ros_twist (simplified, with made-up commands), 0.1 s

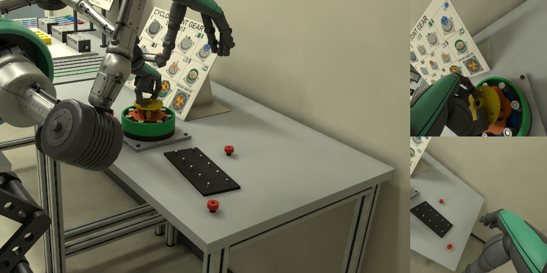R 343 -415 1213, 0 0 -100, 100 0 0, 96, tips 15 -12 123, 21 106 124, 4 106 125, -13 107 122, -28 104 102. L 490 -15 944, -1 6 -100, -91 -42 -1, 10, tips 18 -30 106, 18 -63 108, 6 -45 63, -10 -43 56, -22 -42 51. Base. Camera -217 -1182 1469, 56 71 -41, 80 -59 7

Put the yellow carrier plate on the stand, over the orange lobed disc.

right_twist: {linear: {x: 0.000, y: 0.000, z: 0.000}, angular: {x: 0.00, y: 0.00, z: 0.00}}
right_gripper: {position: 0.096}
right_thumb: {thumb_x: 0.000, thumb_y: 0.000, thumb_z: 0.000}
right_index: {index_x: 0.000, index_y: 0.000, index_z: 0.000}
right_middle: {middle_x: 0.000, middle_y: 0.000, middle_z: 0.000}
right_ring: {ring_x: 0.000, ring_y: 0.000, ring_z: 0.000}
right_little: {little_x: 0.000, little_y: 0.000, little_z: 0.000}
left_twist: {linear: {x: 0.000, y: 0.000, z: 0.000}, angular: {x: 0.00, y: 0.00, z: 0.00}}
left_gripper: {position: 0.000}
left_thumb: {thumb_x: 0.000, thumb_y: 0.000, thumb_z: 0.000}
left_index: {index_x: 0.000, index_y: 0.000, index_z: 0.000}
left_middle: {middle_x: 0.000, middle_y: 0.000, middle_z: 0.000}
left_ring: {ring_x: 0.000, ring_y: 0.000, ring_z: 0.000}
left_little: {little_x: 0.000, little_y: 0.000, little_z: 0.000}
cmd_vel: {linear: {x: 0.000, y: 0.000}, angular: {z: 0.00}}
